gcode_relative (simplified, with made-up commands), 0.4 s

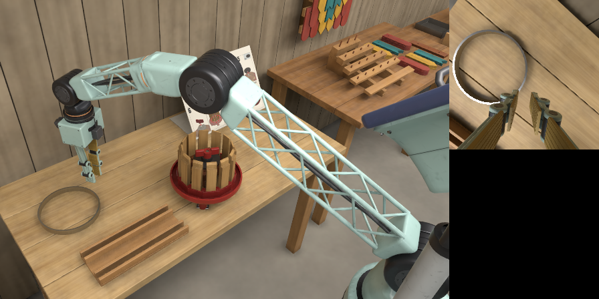R 956 392 108, -2 -1 -100, 53 -85 0, 26. Base. Camera -66 764 1096, 55 -53 -64, -66 -75 6

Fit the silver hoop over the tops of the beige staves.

G91 G1 X39.7 Y27.7 Z-34.5 A0.0 B-0.1 C6.5 S26.0
